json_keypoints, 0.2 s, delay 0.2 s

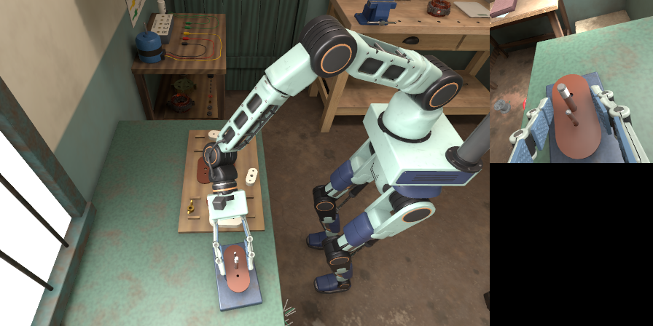R 525 347 77, -15 76 -63, 99 17 -3, 57. Base. Camera 533 640 814, -4 -65 -76, -100 2 3
{"arm": {"points": [543.7, 255.6, 152.4, 487.6, 340.8, 78.5, 563.1, 353.7, 75.9]}, "base": [0.0, 0.0, 0.000]}

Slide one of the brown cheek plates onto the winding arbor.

{"arm": {"points": [543.3, 255.3, 132.7, 493.0, 341.6, 58.5, 557.6, 352.5, 56.3]}, "base": [-0.1, 0.0, 0.000]}
